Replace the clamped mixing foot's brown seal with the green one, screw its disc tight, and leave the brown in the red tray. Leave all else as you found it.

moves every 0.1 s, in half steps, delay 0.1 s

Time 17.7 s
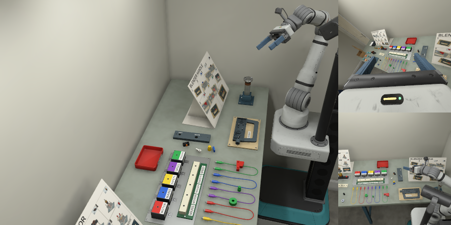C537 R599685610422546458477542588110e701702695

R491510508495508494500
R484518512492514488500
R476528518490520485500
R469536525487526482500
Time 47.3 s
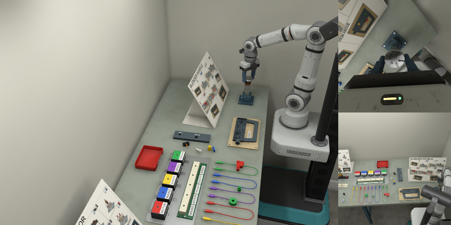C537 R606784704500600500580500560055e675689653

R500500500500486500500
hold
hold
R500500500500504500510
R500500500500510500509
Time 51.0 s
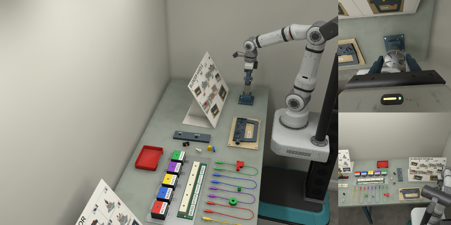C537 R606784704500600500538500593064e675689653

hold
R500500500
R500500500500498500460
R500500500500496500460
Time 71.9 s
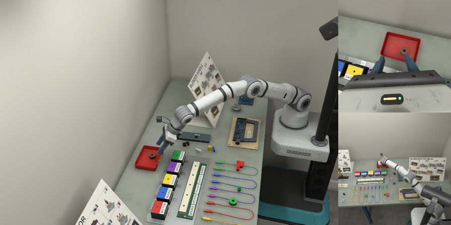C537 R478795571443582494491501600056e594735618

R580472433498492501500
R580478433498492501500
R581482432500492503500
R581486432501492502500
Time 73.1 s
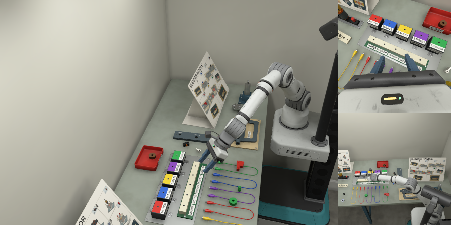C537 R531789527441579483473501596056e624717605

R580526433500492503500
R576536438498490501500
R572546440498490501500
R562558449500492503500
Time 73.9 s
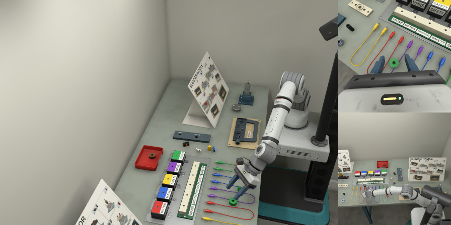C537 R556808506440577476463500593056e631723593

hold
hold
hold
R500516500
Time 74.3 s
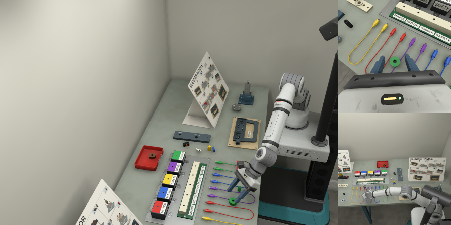C537 R556810506440577476462500593056e631723593

R502532499
R502538499
R502534499
R500520500
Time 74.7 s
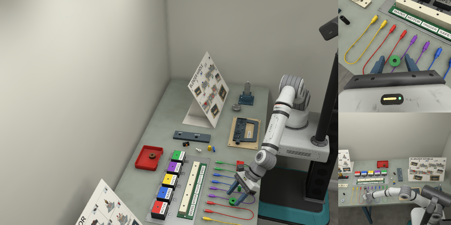C537 R557816506440577476462500593056e630726591

R500508500
hold
hold
R503500500500500500460
R503500500500500500460
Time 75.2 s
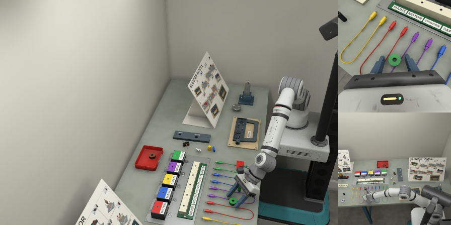C537 R557818506440577476462500593056e630726590

R503498500500500500460
R500498500500500500460
R500500500500500500460
R500500500500500500465
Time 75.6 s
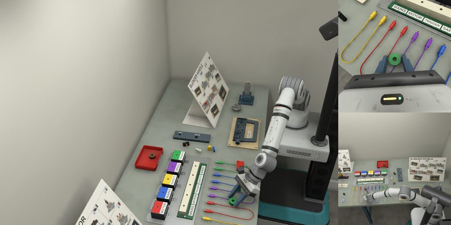C537 R557818506440577476462500593034e630726590

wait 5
R500502500
hold
hold
R501484502500502500500
R502462509500508500500
R505434527500516500500
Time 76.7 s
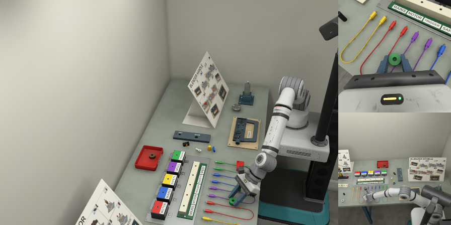C537 R557816506440577476463500593034e631725591

R511420549500524500500
R516422573500530500500
R519432592500532500500
R522442601500532500500
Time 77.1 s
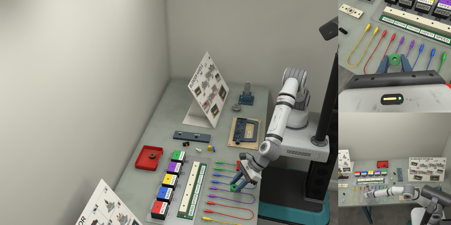C537 R560801518437576487481500598034e637714601

R524452606502532499500
R524460609502532499500
R524464612502532499500
R525468614500532500500
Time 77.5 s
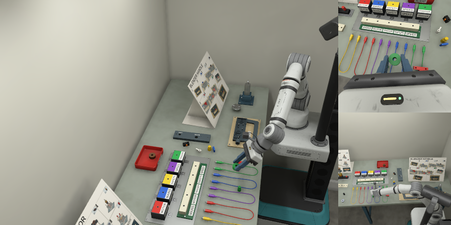C537 R564791540436577502503501600034e643703614

R526472615500532500500
R526474615503532500500
R526476615502532499500
R528480617502532499500
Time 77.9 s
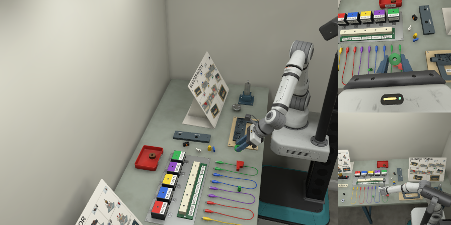C537 R570785564438576516526501597034e649696628

R529480618502532499500
R528482617502532499500
R528484617500534500500
R528486617500534500500
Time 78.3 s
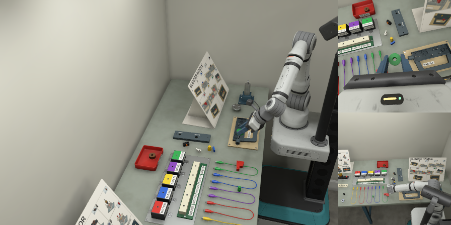C537 R576781589443577530547501588034e656691641

R529486615502532499500
R531488617502532499500
R531490617502532499500
R531490617503532500500
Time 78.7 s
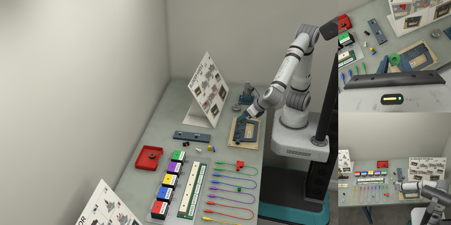C537 R582778614452577542566501575034e663689654

R529490615503532500500
R529492615500532500500
R531492617500532500500
R532494616500532500500
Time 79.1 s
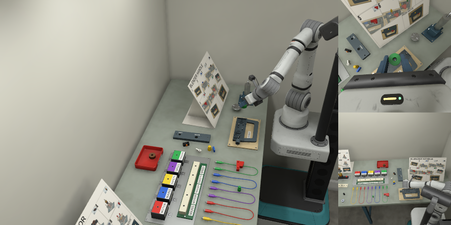C537 R588776638463577552582501558034e673689664

R532494616502532499500
R531496614502532499500
R531496614503532500500
R531498614503532500500
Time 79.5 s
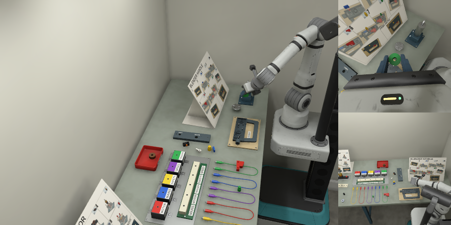C537 R595775662476577559593500538034e684691667

R532498616500532500500
R532500616500532500500
R531502614503532500500
R530506610503530500500
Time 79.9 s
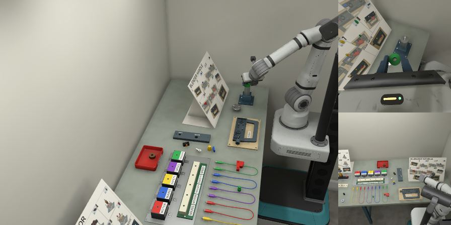C537 R601775686490577563599500515034e691692662

R527510601502528499500
R521516575502520499500
R511520546502514499500
R506514522
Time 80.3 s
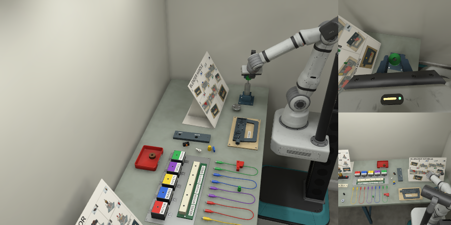C537 R606778704502577564600500497034e687691656

hold
hold
hold
R497508500
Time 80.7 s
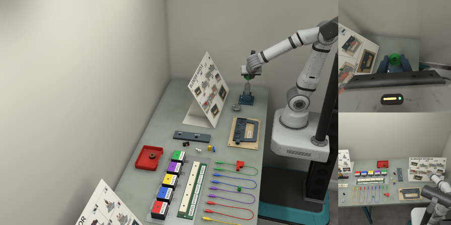C537 R607779706503577564600500496034e686691656

R496516498
R496522498
R499522498
R500522500
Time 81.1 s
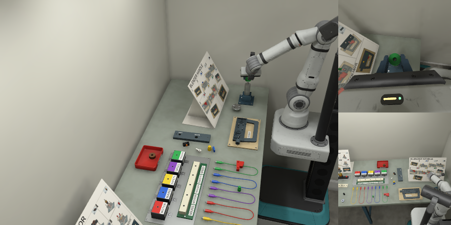C537 R606782706503577564600500495034e683690657

R500526500
R497532500
R497534500
R498534501
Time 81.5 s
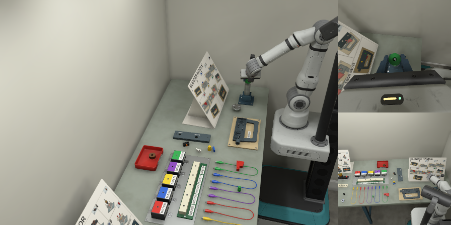C537 R606786706503576565600500495034e680690657

R497530500
R497522500
R497518500
hold
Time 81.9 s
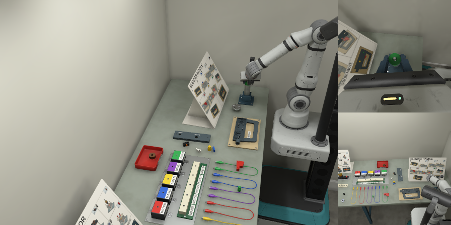C537 R606789706503576565600500495034e678690658

hold
R497508500
R497502500
R497500500
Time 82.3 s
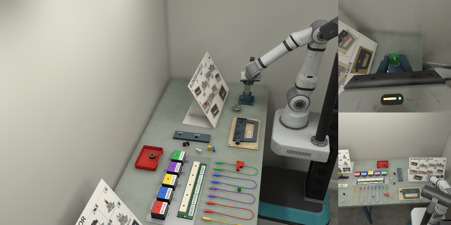C537 R606789706503576565600500495034e679690657

hold
hold
R497500500498498501540
R497500500498498501540
R497500500500500500540
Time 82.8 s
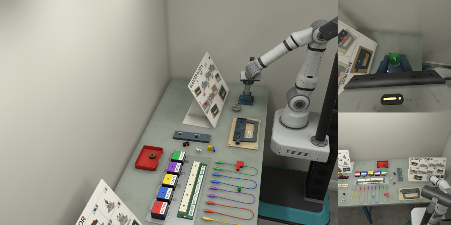C537 R606789706503577564600500495034e679690657

R497500500500500500540
R500500500500500500533
hold
hold
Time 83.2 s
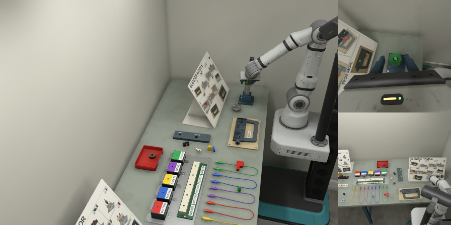C537 R606789706503577564600500495065e679690657

hold
hold
hold
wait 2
R500484500498500501500
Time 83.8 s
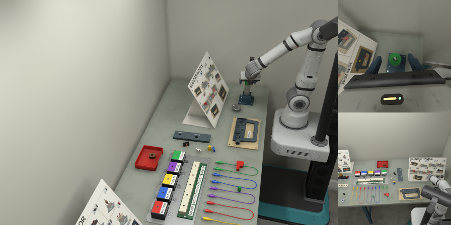C537 R606789706503577564600500495075e679690657

R497468497496498501500
R486460481484496500500
R470466463473496500500
R455494449467496499500
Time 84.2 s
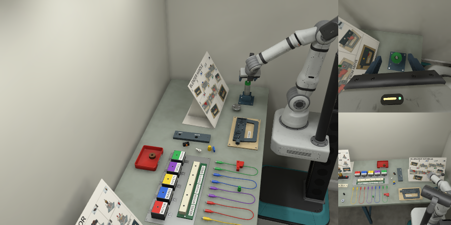C537 R603781702502583556600500497075e684690657

R450524443465494499500
R450546443463494500500
R455558446463494500500
R465568454463494500500
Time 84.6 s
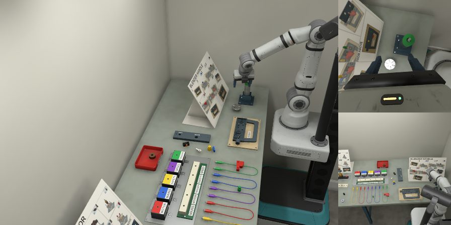C537 R593789690500595533600499501075e673689658

R470574460463494500500
R479576470466494501500
R486572478469494501500
R492558485474496501500
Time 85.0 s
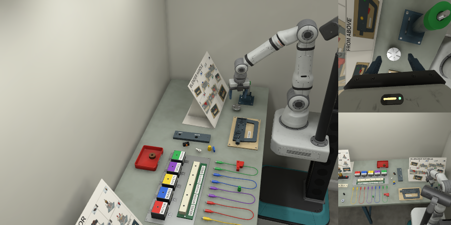C537 R588805683500600508600500506075e659689661

R496540493482498500500
R500520497
hold
hold
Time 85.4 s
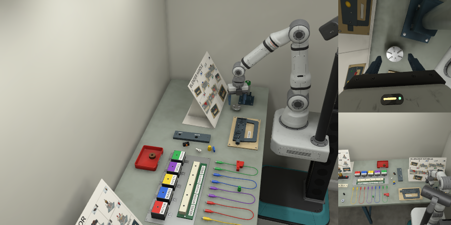C537 R588811682500600500600500507075e654690663

hold
R500516500
R502534499
R502544499
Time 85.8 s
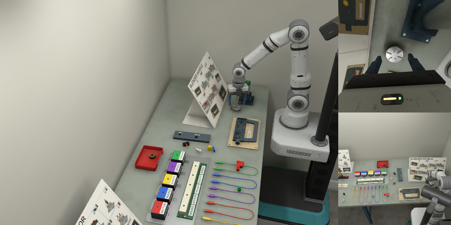C537 R588814682500600500600500507075e652690664

R500540500
R500524500
hold
hold
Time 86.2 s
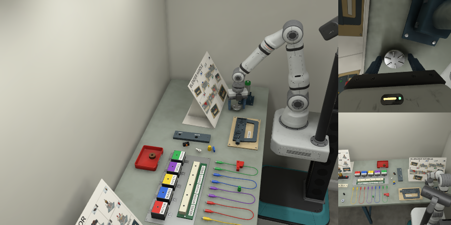C537 R588820682500600500600500507075e647691665

hold
R500500500500500500460
R500500500500500500460
R500500500500500500460
hold
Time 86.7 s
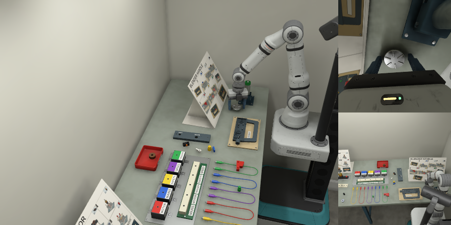C537 R588820682500600500600500507070e647691665

R500498500500500500460
R500498500500500500460
R500498500500500500490
R500500500500500500490
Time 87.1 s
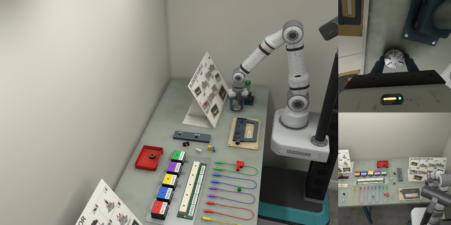C537 R588820682500600500600500507055e647691665

R500500500500500500490
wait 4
R500482500500496500500
R501462502500492500500
R503436503500486500500
R505414506500478500500
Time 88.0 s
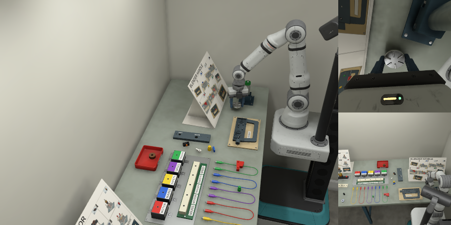C537 R588812682500600500599500513055e653690663

R511402512500472500500
R517400520500470500500
R525402529500470500500
R530408537500468500500
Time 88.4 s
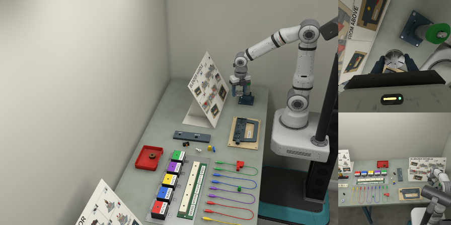C537 R591792686500600500594500534055e669689659

R541420549500468500500
R547434560500470500500
R554458567502472499500
R552482566502474499500
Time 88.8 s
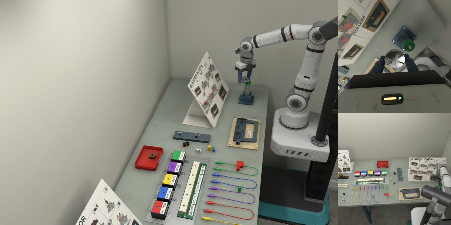C537 R601778698499600500584501554055e678690653

R537510548502480499500
R520524525502486499500
R508520509
hold
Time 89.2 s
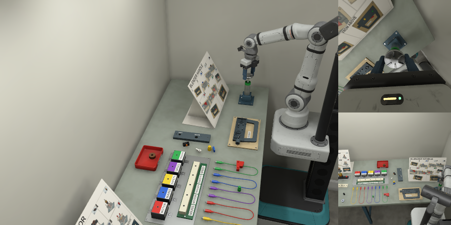C537 R606781704500600500578500563055e677690652

R500500500
hold
hold
R500506500
R499512498
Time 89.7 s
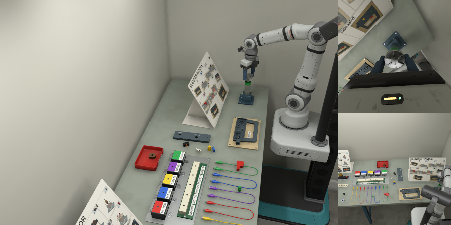C537 R606781704500600500578500563055e676690653

R499514498
R500512500
R500512500
R500510500
